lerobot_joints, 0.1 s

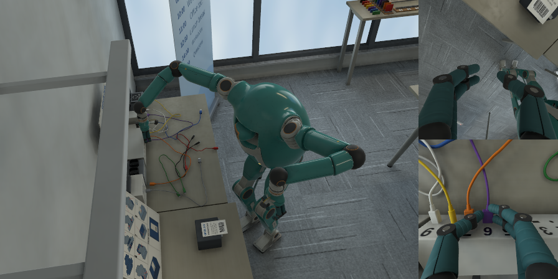R joints 78 94 -85 84 105 -62 -58, 449 -526 796, -1 3 -100, 45 89 3, 10, tips 0 -16 144, 12 8 147, -12 14 146. L joints 84 115 -61 122 -69 82 -60, 360 406 985, 1 -5 -100, 1 -100 5, 30, tips 0 24 145, 12 -23 146, -12 -23 146. Torso joints 432. Base. Camera 1098 1029 2312, -42 -59 -69, -79 61 -5
{"right_j1.pos": 77.9, "right_j2.pos": 93.6, "right_j3.pos": -84.7, "right_j4.pos": 84.5, "right_j5.pos": 105.2, "right_j6.pos": -62.2, "right_j7.pos": -57.9, "right_grip.pos": 8, "right_thumb_x.pos": 0.0, "right_thumb_y.pos": -16.3, "right_thumb_z.pos": 144.2, "right_index_x.pos": 11.5, "right_index_y.pos": 8.1, "right_index_z.pos": 146.5, "right_middle_x.pos": -11.5, "right_middle_y.pos": 14.3, "right_middle_z.pos": 146.4, "left_j1.pos": 83.7, "left_j2.pos": 114.9, "left_j3.pos": -60.6, "left_j4.pos": 121.7, "left_j5.pos": -68.6, "left_j6.pos": 81.9, "left_j7.pos": -59.8, "left_grip.pos": 24, "left_thumb_x.pos": 0.0, "left_thumb_y.pos": 24.3, "left_thumb_z.pos": 145.4, "left_index_x.pos": 11.5, "left_index_y.pos": -22.9, "left_index_z.pos": 146.5, "left_middle_x.pos": -11.5, "left_middle_y.pos": -22.9, "left_middle_z.pos": 146.4, "t1.pos": 431.5, "forward.pos": 0.0, "left.pos": 0.0, "turn_left.pos": 0.0}

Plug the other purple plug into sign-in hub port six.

{"right_j1.pos": 77.9, "right_j2.pos": 92.7, "right_j3.pos": -84.5, "right_j4.pos": 82.5, "right_j5.pos": 105.3, "right_j6.pos": -62.1, "right_j7.pos": -58.9, "right_grip.pos": 0, "right_thumb_x.pos": 0.0, "right_thumb_y.pos": -4.5, "right_thumb_z.pos": 139.6, "right_index_x.pos": 11.5, "right_index_y.pos": -2.8, "right_index_z.pos": 142.0, "right_middle_x.pos": -11.5, "right_middle_y.pos": 3.5, "right_middle_z.pos": 142.2, "left_j1.pos": 83.8, "left_j2.pos": 114.5, "left_j3.pos": -60.4, "left_j4.pos": 121.6, "left_j5.pos": -68.7, "left_j6.pos": 82.2, "left_j7.pos": -59.4, "left_grip.pos": 24, "left_thumb_x.pos": 0.0, "left_thumb_y.pos": 24.1, "left_thumb_z.pos": 145.3, "left_index_x.pos": 11.5, "left_index_y.pos": -22.9, "left_index_z.pos": 146.4, "left_middle_x.pos": -11.5, "left_middle_y.pos": -23.6, "left_middle_z.pos": 146.2, "t1.pos": 431.4, "forward.pos": 0.2, "left.pos": -0.1, "turn_left.pos": 0.0}
